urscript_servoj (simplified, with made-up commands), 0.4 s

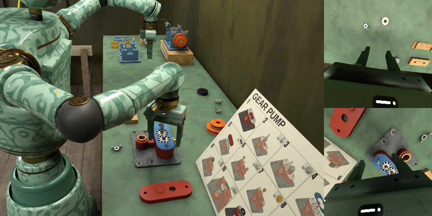R joints 103 49 -92 103 -123 109 -48, 506 -240 88, 0 0 -100, -92 39 0, 78. L joints 139 60 -124 107 140 -103 75, 466 332 162, -1 0 -100, 4 -100 0, 46. Torso joints 271. Base. Camera 438 -941 607, 7 86 -50, 100 -5 4
right: servoj([1.7922, 0.8495, -1.6006, 1.7948, -2.1533, 1.8976, -0.8316])
right: rq_move(73)
left: servoj([2.4289, 1.0483, -2.1716, 1.8760, 2.4472, -1.7993, 1.3133])
left: rq_move(148)
set_torso([0.271])
set_base([0.000, 0.000, 0.0000])

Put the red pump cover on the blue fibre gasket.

right: servoj([1.7107, 1.0508, -1.5499, 1.7615, -2.2108, 1.9003, -0.3785])
set_base([0.000, 0.000, 0.0003])
